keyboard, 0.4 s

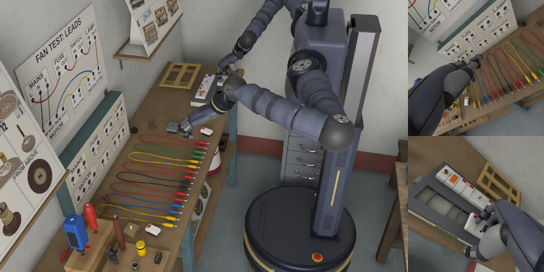R 75 1082 1764, 9 100 -2, -96 9 25, 33, tips 15 12 125, 14 77 124, 6 44 74, -10 40 66, -22 39 60. L -36 878 1099, 0 100 0, 98 0 -19, 0, tips 64 -96 80, 23 -80 105, 5 -84 111, -13 -78 106, -31 -69 91. Base. Camera 1947, -2 63 78, 100 3 0

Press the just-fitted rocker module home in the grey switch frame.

R> r3 z4 index 1 2 1
